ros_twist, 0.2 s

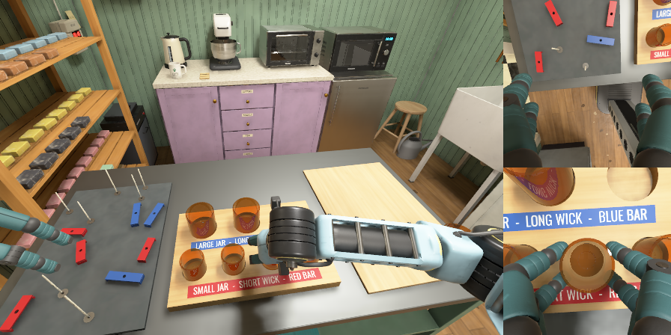R 433 -65 69, 44 2 -90, 5 -100 1, 37, tips 19 -26 130, 19 27 130, -19 26 130, -19 -26 130. L 322 321 266, 21 0 -98, 0 -100 0, 112, tips 19 66 131, 19 -66 131, -19 -66 131, -19 66 131. Base. Camera 139 -2 548, 78 -3 -62, -4 -100 0

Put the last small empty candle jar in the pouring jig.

right_twist: {linear: {x: 0.000, y: -0.001, z: -0.024}, angular: {x: 0.00, y: 0.00, z: 0.00}}
right_gripper: {position: 0.022}
right_thumb: {thumb_x: 0.000, thumb_y: 0.000, thumb_z: 0.000}
right_index: {index_x: 0.000, index_y: 0.000, index_z: 0.000}
right_middle: {middle_x: 0.000, middle_y: 0.000, middle_z: 0.000}
right_ring: {ring_x: 0.000, ring_y: 0.000, ring_z: 0.000}
left_twist: {linear: {x: 0.000, y: 0.000, z: 0.000}, angular: {x: 0.00, y: 0.00, z: 0.00}}
left_gripper: {position: 0.112}
left_thumb: {thumb_x: 0.000, thumb_y: 0.000, thumb_z: 0.000}
left_index: {index_x: 0.000, index_y: 0.000, index_z: 0.000}
left_middle: {middle_x: 0.000, middle_y: 0.000, middle_z: 0.000}
left_ring: {ring_x: 0.000, ring_y: 0.000, ring_z: 0.000}
cmd_vel: {linear: {x: 0.000, y: 0.000}, angular: {z: 0.00}}
